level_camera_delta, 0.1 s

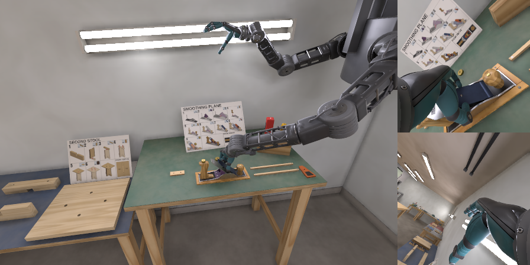R 69 29 974, -81 57 -11, -56 -82 -8, 96, tips 15 -12 123, 21 106 124, 4 106 125, -13 107 122. L 109 618 752, -21 98 -5, 10 -3 -100, 27, tips 16 -18 107, 16 -76 108, 6 -45 63, -10 -43 56. Base. Camera 680, -3 47 88, 100 5 0

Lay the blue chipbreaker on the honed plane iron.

Rt500500500i500500500m500500500r500500500 L499500500500500500485t501491498i501508497m500500500 B500500500
